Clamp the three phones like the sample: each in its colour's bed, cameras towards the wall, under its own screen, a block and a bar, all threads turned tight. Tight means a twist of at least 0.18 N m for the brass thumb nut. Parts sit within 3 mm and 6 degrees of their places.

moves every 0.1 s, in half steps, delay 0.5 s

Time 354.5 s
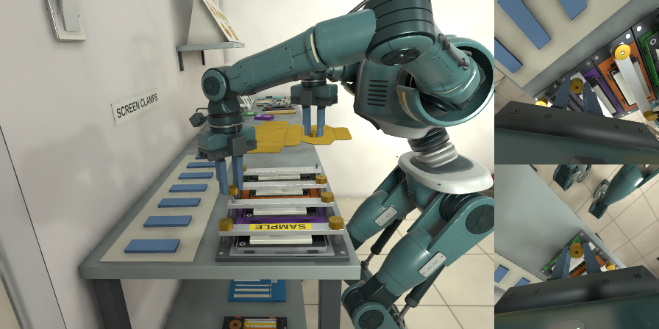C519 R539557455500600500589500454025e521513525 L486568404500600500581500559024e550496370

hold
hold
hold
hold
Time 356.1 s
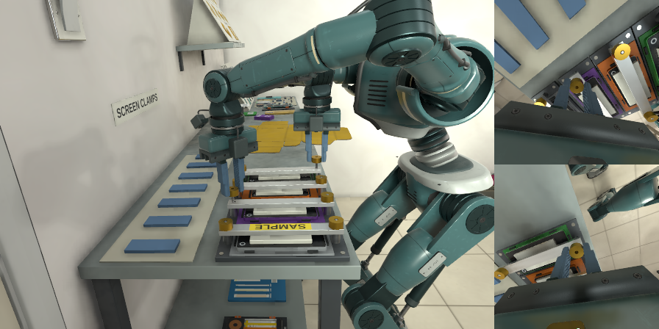C519 R538570448500600500597500475025e521520521 L487570404500600500582500557024e550496369

R500506500 L500508500
R500506500 L500506500
R500506500 L500506500
R500506500 L500506500
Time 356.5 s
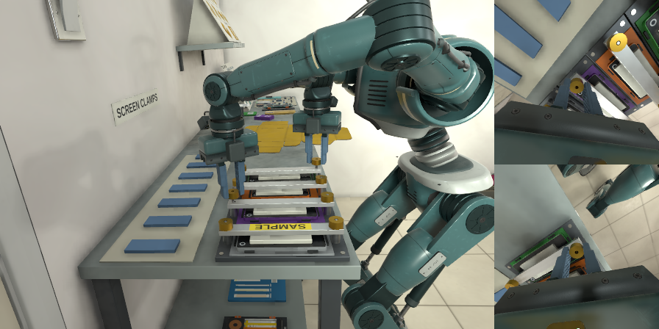C519 R539572448500600500589500454025e521521521 L487571404500600500592500538024e550498369

R500504500 L500506500e500510496
hold
hold
hold
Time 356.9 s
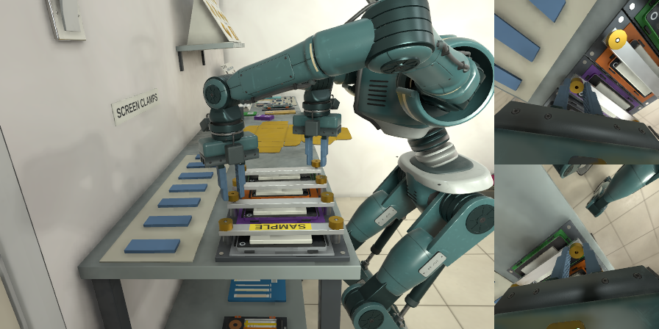C519 R538573448500600500588500453025e521521521 L487572404500600500593500536024e550498369

R500502500500548500500 L501502503500550500500
R499504502500598500500 L501502503500600500500
R499504502500620500500 L501502503500622500500
R499504502502622501500 L501502503500624500500
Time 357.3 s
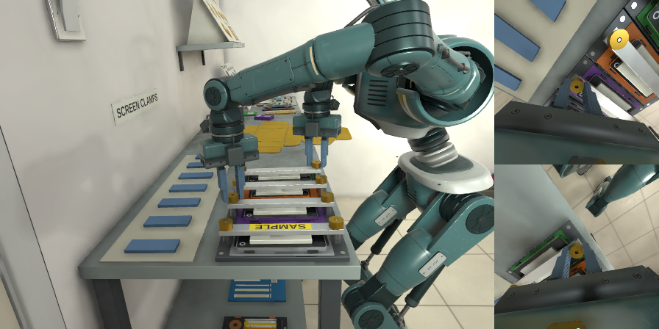C519 R539573448500600500588500453025e521521521 L487573404500600500593500536023e550500368

R499504502502620501500 L503502504500624500500e499508497
R499504502502622501500 L503502504500624500500
R499504502502622501500 L504502502500626500500
R499504502502620501500 L504502502500624500500
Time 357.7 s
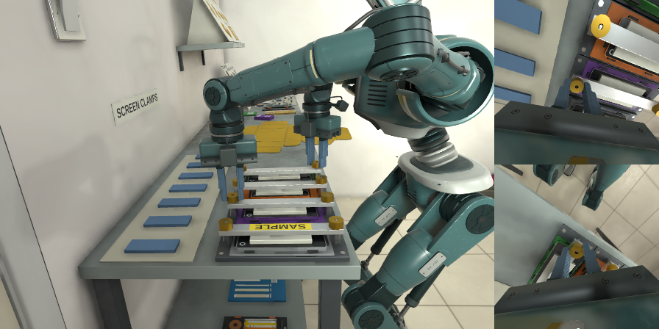C519 R539573448500600500559500419025e521521521 L487573404500600500600500492023e550501368

R499504502502620501500 L504502502500624500500e502508496
R499504502502622501500 L504502502500624500500
R498504504502622501500 L504502502500624500500
R498504504502622501500 L504502502500626500500
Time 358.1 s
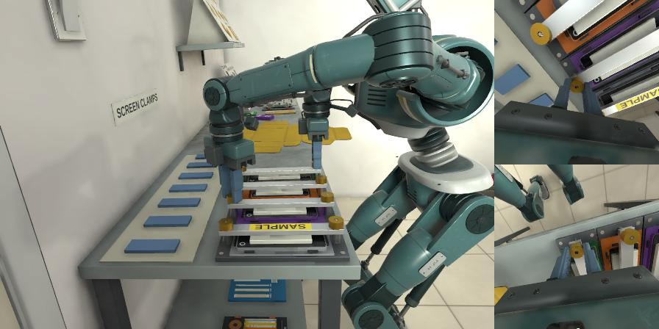C519 R539573448500600500477500403025e521520521 L487573404500600499556500417023e549503367

R498504504502622501500 L504502500500626500500e502506496
R498504504502622501500 L504502500500624500500
R500504504502622501500 L504502500499624502500
R500504504502620501500 L503502499499624502500
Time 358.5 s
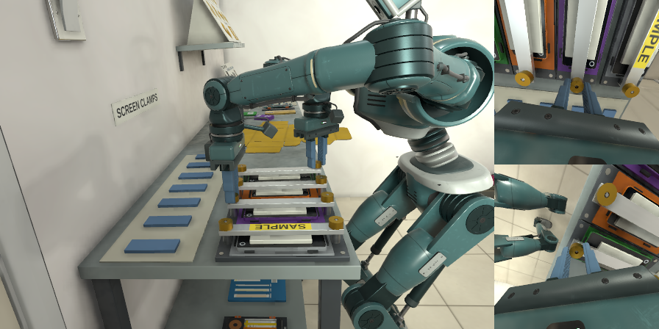C519 R539573448500600499406500465025e521519521 L486573404500600500461500408023e550506366

R500504504503622499500 L503502499499626502500e502506496
R500504504503622499500 L503502499499624502500
R501504503503622499500 L503502499499624502500
R501504503503620499500 L503502499499624502500
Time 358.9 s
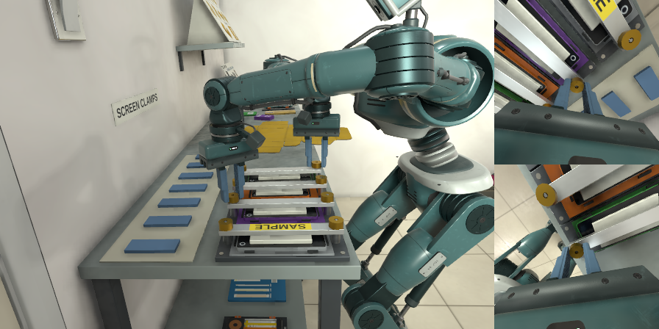C519 R538573448500600499413500549025e521518522 L487573405499600500404500473023e550508365

R501504503503620499500 L503502499499624502500e501504498
R501504503503622499500 L500502500499626502500
R501504503503622499500e500500500 L500502500500624500500
R501504503503614499500 L500502500500618500500
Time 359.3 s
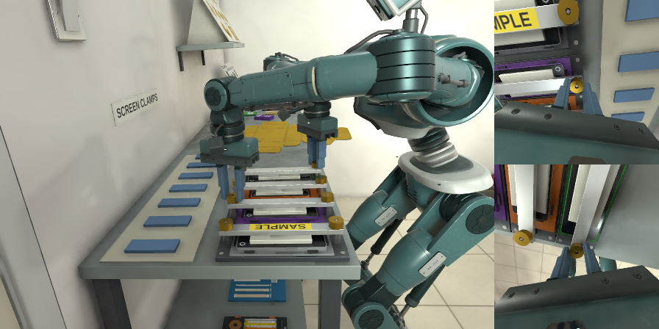C519 R538573448500600499482501598025e521517522 L487573405500600500419499559023e550510364

R501504503503572499500 L500502500499576502500
R501502503503530499500
hold
hold
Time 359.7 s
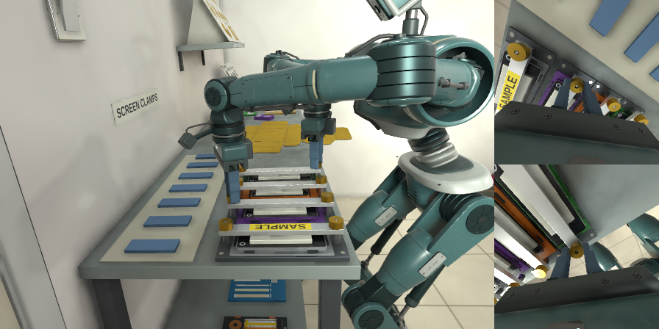C519 R538573448500600499563501577025e521515522 L487573404500600501496499600023e550511364

R500500500500500500500
hold
hold
hold
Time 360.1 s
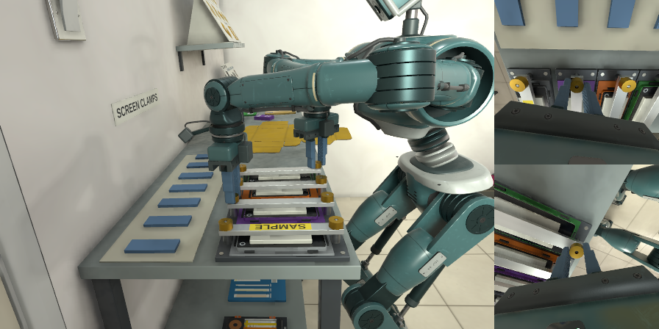C519 R538573448500600499585500553025e521515521 L487573404500600500529500596023e550512364

R499500502502450501510 L502502501500452500510
R501502503502402501508 L501500503501404498500
R501500503501380498500 L499500502501382498500
R500500500499378497500 L498498499499380497500e498490504
R498500499498378499500 L498498499498380499500
R500500500500378500500 L500498500500378500500
R500500500500378500500 L500500500500378500500
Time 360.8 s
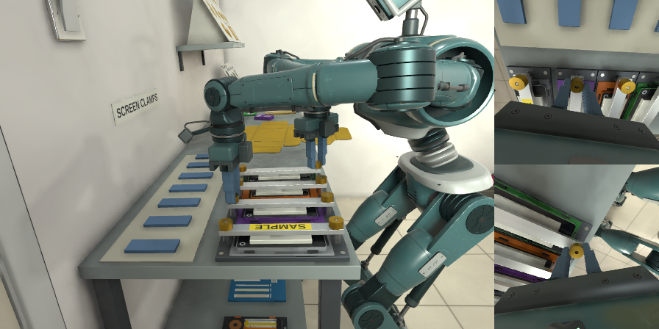C519 R538573448500600500570500571030e521516521 L487573404500600500507500600031e550512364

R501500498500376500500 L501500498501378498500e502492501
R500500500498378499500 L500500500501380498500
R500500500498378499500 L500500500500380500500
R500500500500378500500 L500500500500378500500e501486503
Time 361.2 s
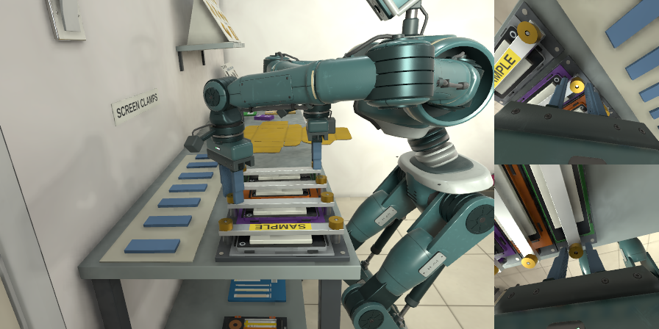C519 R538574448500600500490500599033e521517521 L487573405500600500428500570033e550511364

R500500500500378500500 L500500500501380498500
R500500500500376500500 L500500500501380498500
R500500500499378497500 L500500500501380498500
R500500500499380497500 L500500500500380500500
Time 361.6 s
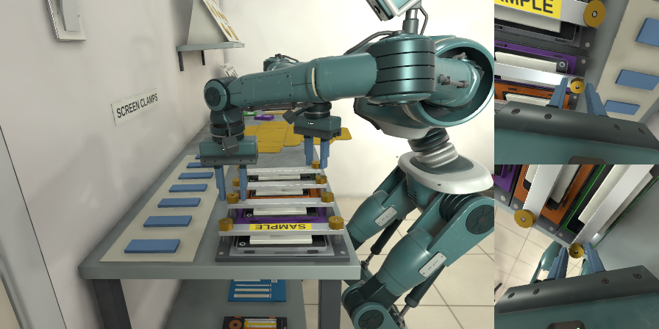C519 R538573448500600500417500555033e521519521 L487573405500600500401500489033e550509365

R500500500500378500500 L500500500500378500500e500486504
R500500500500378500500 L500500500501380498500
R500500500500376500500 L500498500501380498500
R500500500498378499500 L500500500501380498500
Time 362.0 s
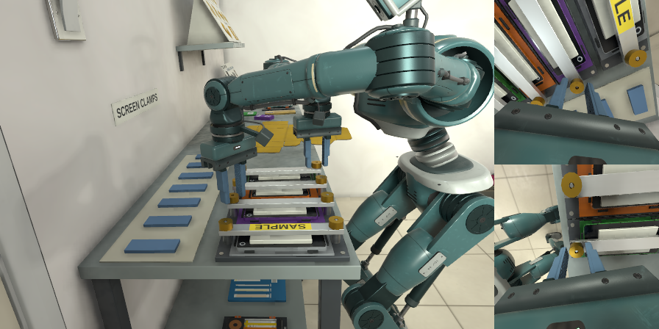C519 R538574448499600500405500470033e521520521 L487573404500600500444500417033e550507365

R500500500498378499500 L500500500498380499500
R500500500500378500500 L500500500498380499500e499486506
R500500500500378500500 L500500500501380498500
R500500500501380498500 L500500500501380498500
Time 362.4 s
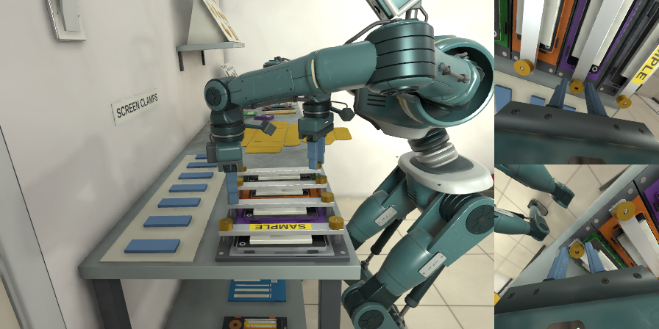C519 R539573448500600500463500407033e521521521 L487573404500600500528500404033e550505366

R500500500501380498500 L500500500501380498500
R500500500500378500500 L499500502500380500500e499484506
R500500500498392499481 L500500500500394500480
R500500500500474500500 L500500500500476500500
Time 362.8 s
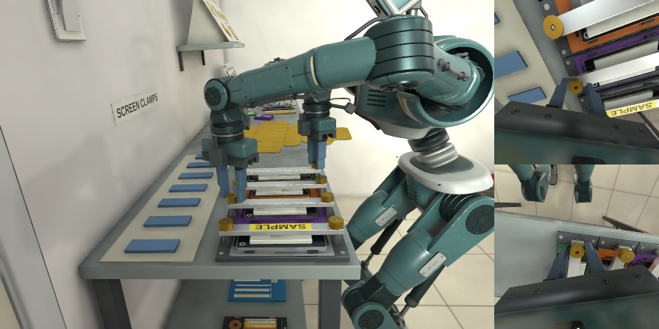C519 R538573448500600500549500413033e521521521 L487573404500600499592500460033e550503367

R500500500500566500500 L500502500500566500500
R500500500502614501500 L502502501500614500500
R500500500501624503500 L502502501500624500500
R498500499501624503500 L502502501500626500500e499510497
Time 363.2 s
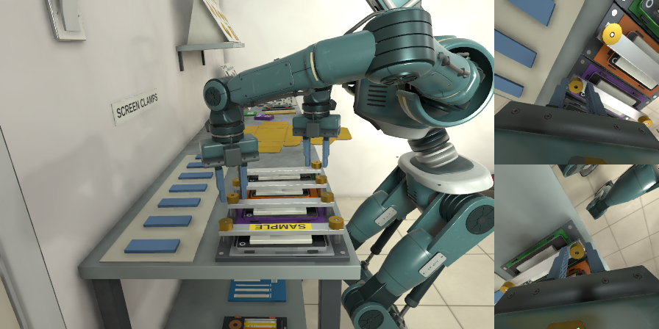C519 R538573448500600500598500481033e521522521 L487573405500600500590500544033e550501368

R497500501499622502500 L502502501499624502500
R497500501500622500500 L502502501499622502500
R497500501502622501500 L502502501500624500500
R497500501502622501500 L502502501500626500500e502508496
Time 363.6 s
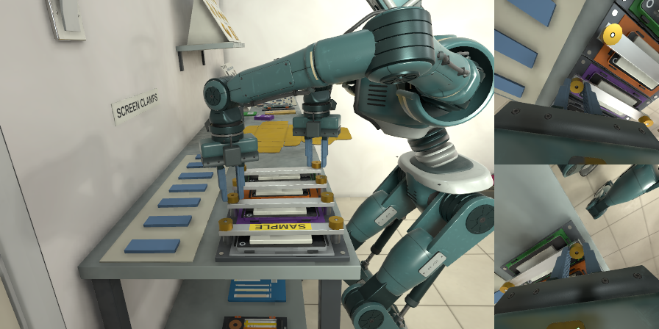C519 R539573448501600500581500441025e521521521 L487573404500600500600500502023e550503367

R496500503502622501500 L502502501500624500500
R498500504502624501500 L502502501499624502500
R498500504502624501500 L502502501499624502500
R498500504502622501500 L502502501500622500500e502506496
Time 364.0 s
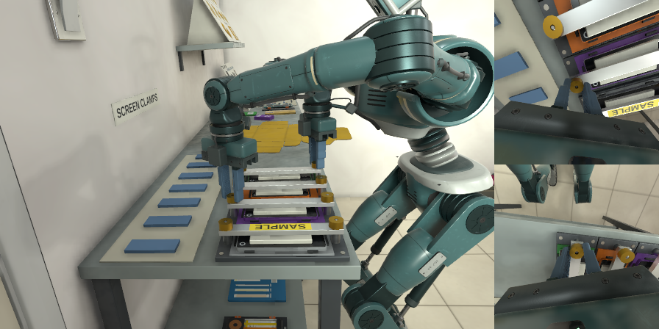C519 R539573448501600500505500400025e521521521 L487573404500600500565500424023e550505366

R498500504504622502500 L502502501500622500500
R500500504504622502500e500498500 L502502501499622502500
R500500504502622501500 L502502501499622502500
R500500504502622501500 L502502501499622502500e502506496
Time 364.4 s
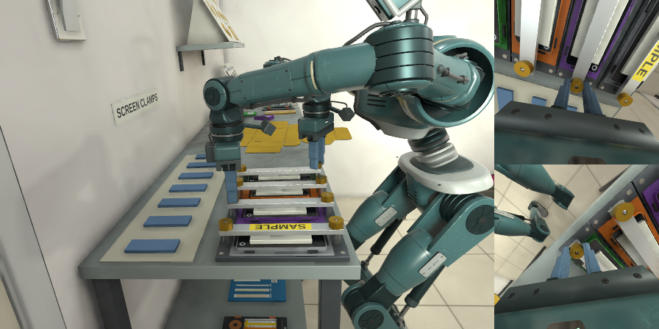C519 R539573448500600499426500433025e521520521 L487573404500600500481500402023e550507365

R500500504503622499500 L502502501500622500500
R500500504503622499500 L502502501500622500500
R502500505502622501500 L502502501499624502500
R503500504502622501500 L502502501499622502500e501504498
